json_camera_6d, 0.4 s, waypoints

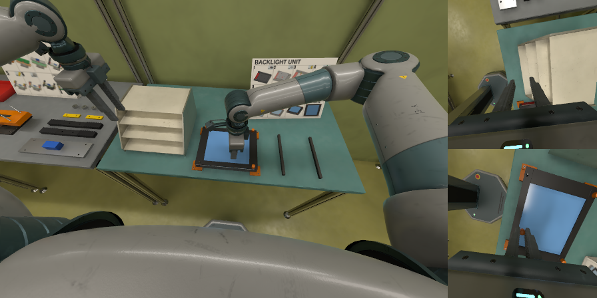R 41 22 633, 0 54 84, -1 -84 54, 14. L -375 -129 522, 0 54 84, 10 -84 54, 40. Base. Head 6 57. Camera 639, 0 -54 -84
{"right": {"position": [0.041, 0.022, 0.633], "rotation": [-1.000, 0.011, -0.005, -0.012, -0.839, 0.543], "gripper": 0.014}, "left": {"position": [-0.375, -0.129, 0.522], "rotation": [-0.995, -0.087, 0.054, 0.102, -0.838, 0.535], "gripper": 0.040}, "base": [0.000, 0.000, 0.000], "head": [0.099, 0.999]}

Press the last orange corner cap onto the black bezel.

{"right": {"position": [-0.076, 0.027, 0.627], "rotation": [-0.964, 0.220, -0.147, -0.265, -0.812, 0.519], "gripper": 0.009}, "left": {"position": [-0.375, -0.128, 0.522], "rotation": [-0.995, -0.087, 0.053, 0.102, -0.838, 0.535], "gripper": 0.040}, "base": [0.000, 0.000, 0.000], "head": [0.097, 0.997]}
